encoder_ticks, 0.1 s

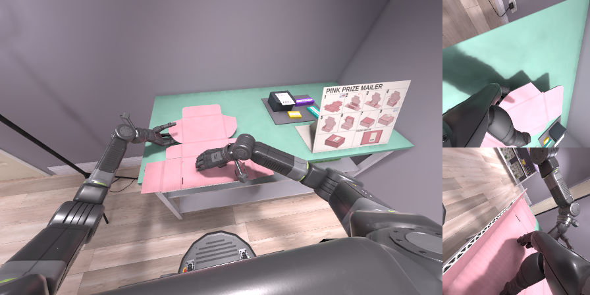R joints 39 34 -58 107 57 -56 -42, 425 -35 813, 35 3 -94, -2 100 3, 96, tips 14 -13 122, 20 107 124, 4 107 126, -13 107 122, -28 104 102. L joints 42 23 -27 63 78 -60 101, 632 120 873, 32 -95 -1, -28 -10 96, 76, tips 15 -2 125, 21 -93 125, 4 -93 125, -12 -93 122, -27 -94 107. Torso joints 306. Base. Head -10 50. Camera 81 -13 1390, 61 -11 -79, -17 -98 1
2495,2431,1390,3261,2699,1410,1566,96,14,-13,122,20,107,124,4,107,126,-13,107,122,-28,104,102,2526,2305,1740,2770,2931,1369,3196,76,15,-2,125,21,-93,125,4,-93,125,-12,-93,122,-27,-94,107,306,0,0,2048,1935,2617

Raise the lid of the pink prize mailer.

2491,2429,1385,3250,2695,1414,1560,96,17,-11,124,23,110,123,4,107,126,-13,107,122,-28,104,102,2507,2297,1769,2765,2981,1382,3090,74,15,-2,125,21,-90,125,5,-91,126,-12,-93,122,-28,-95,107,305,0,0,2048,1935,2617
